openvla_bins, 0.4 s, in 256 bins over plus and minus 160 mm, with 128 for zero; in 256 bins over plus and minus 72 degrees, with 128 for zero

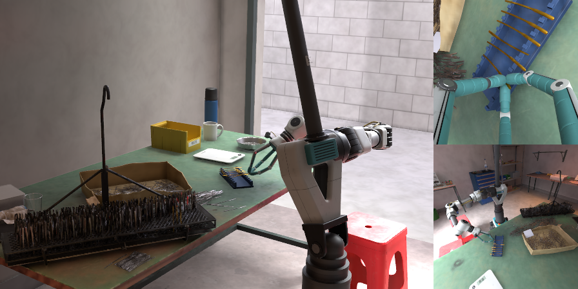R 150 119 2548, -73 69 -3, 63 68 38, 1, tips 0 -6 199, 6 2 200, -8 4 200. Base. Camera 843, 1 -96 -27

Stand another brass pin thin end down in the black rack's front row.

127 111 123 128 128 128 0 128 128 128 128 128 128 128 128 128 128 128 128
